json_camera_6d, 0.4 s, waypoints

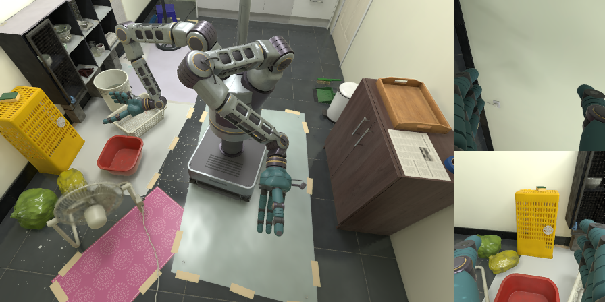R -796 -291 1600, -99 11 6, -5 -81 59, 202, tips 0 -119 232, 37 117 235, 0 117 235, -37 117 235. L 176 293 887, -11 95 -30, -3 -31 -95, 202, tips 0 119 232, 37 -117 235, 0 -117 235, -37 -117 235. Camera 1772, 3 -59 -81
{"right": {"position": [-0.796, -0.291, 1.600], "rotation": [-0.109, -0.582, -0.806, -0.054, -0.806, 0.589], "gripper": 0.202, "thumb": [0.000, -0.119, 0.232], "index": [0.037, 0.117, 0.235], "middle": [0.000, 0.117, 0.235], "ring": [-0.037, 0.117, 0.235]}, "left": {"position": [0.176, 0.293, 0.887], "rotation": [0.993, 0.096, -0.062, -0.029, -0.309, -0.951], "gripper": 0.202, "thumb": [0.000, 0.119, 0.232], "index": [0.037, -0.117, 0.235], "middle": [0.000, -0.117, 0.235], "ring": [-0.037, -0.117, 0.235]}}

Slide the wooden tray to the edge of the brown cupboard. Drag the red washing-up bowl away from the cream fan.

{"right": {"position": [-0.796, -0.291, 1.600], "rotation": [-0.109, -0.582, -0.806, -0.054, -0.806, 0.589], "gripper": 0.202, "thumb": [0.000, -0.119, 0.232], "index": [0.037, 0.116, 0.235], "middle": [0.000, 0.116, 0.235], "ring": [-0.037, 0.116, 0.235]}, "left": {"position": [0.176, 0.289, 0.882], "rotation": [0.993, 0.098, -0.063, -0.028, -0.322, -0.946], "gripper": 0.202, "thumb": [0.000, 0.120, 0.232], "index": [0.037, -0.117, 0.234], "middle": [0.000, -0.117, 0.234], "ring": [-0.037, -0.117, 0.234]}}
